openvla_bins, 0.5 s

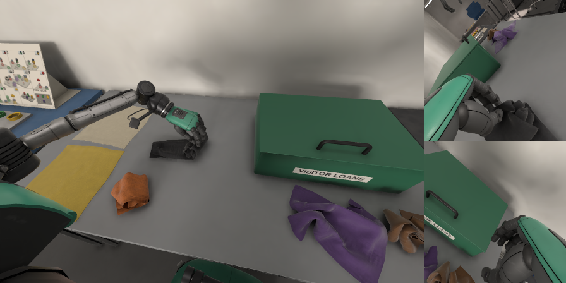R 481 12 224, 5 67 74, 11 -74 67, 47, tips 15 16 124, 21 78 125, 4 78 125, -13 78 122, -27 80 109. L -59 1 571, 29 64 71, -89 -9 45, 0, tips 17 -44 122, 22 -59 126, 4 -57 124, -13 -53 122, -27 -55 109. Base. Head 19 40. Camera 479, -5 -67 -74

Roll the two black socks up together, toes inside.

128 128 128 128 128 128 124 128 128 128 128 128 128 128 128 128 128 128 128 128 128 128 111 125 132 109 145 82 0 128 128 128 128 128 128 128 128 128 128 128 128 128 128 128 128 128 128 128 128
